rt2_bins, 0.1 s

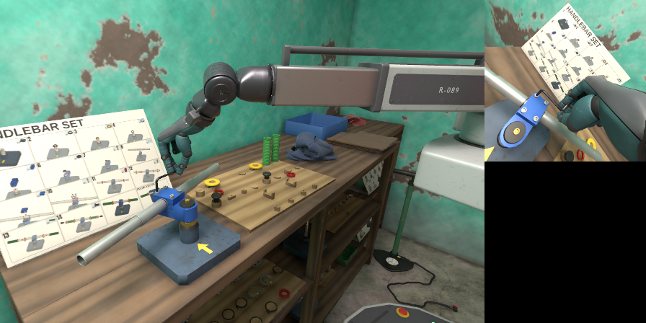R 433 675 174, 1 -2 -100, 83 56 0, 1, tips 15 41 122, 23 58 122, 6 54 122, -8 28 64, -17 31 56. Base. Camera -169 892 433, 78 -52 -36, -55 -83 2

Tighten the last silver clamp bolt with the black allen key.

0 125 127 128 127 128 116 255 128 128 128 128 128 128 128 128 128 128 128 128 128 128 128 128 128 128
